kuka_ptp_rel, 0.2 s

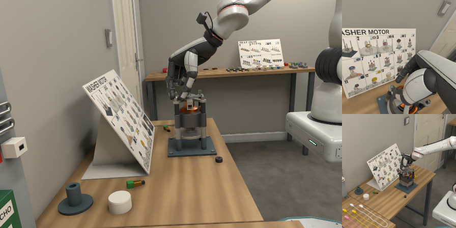R joints -7 -8 130 -51 30 85, 590 23 995, 25 24 -94, 70 -71 0, 6, tips 22 47 176, 22 87 178, 9 62 105, -14 57 94, -30 56 84. Torso joints 470. Base. Camera 599 871 1165, 2 -96 -27, -100 0 -6

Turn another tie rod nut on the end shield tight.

PTP_REL {A1 -1.25, A2 2.93, A3 -2.98, A4 -1.03, A5 0.90, A6 1.39}
GRIP(5.7)
